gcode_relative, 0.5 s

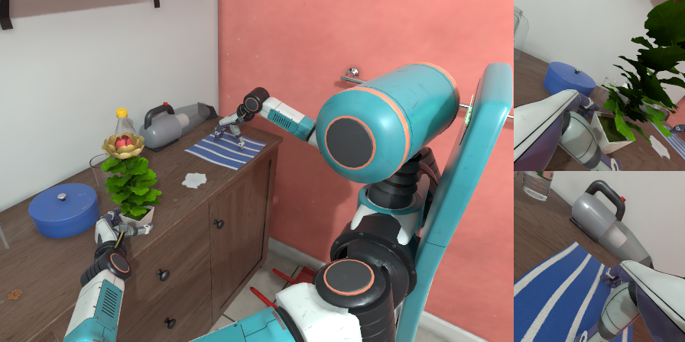R 705 -402 21, -1 0 -100, 100 -1 -1, 93, tips 15 -10 122, 21 103 119, 4 105 123, -13 105 119, -28 102 98. L 642 107 44, 14 -93 -34, -99 -14 -2, 90, tips 15 5 122, 21 -99 120, 4 -100 123, -12 -101 120, -28 -98 100. Camera 48 513 659, 41 -72 -56, -85 -53 6

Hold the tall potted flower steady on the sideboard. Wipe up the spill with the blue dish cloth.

T1 G91 G1 X-0.7 Y0.2 Z-5.4
T2 G91 G1 X2.9 Y-11.7 Z0.2 A0.0 B0.0 C0.0 S76.8
T2 M100 (thumb) -0.1 -6.8 -0.3
T2 M100 (index) 0.0 4.9 1.2
T2 M100 (middle) 0.0 8.9 -0.4
T2 M100 (ring) 0.2 7.1 0.3
T2 M100 (little) 0.0 -0.1 0.6
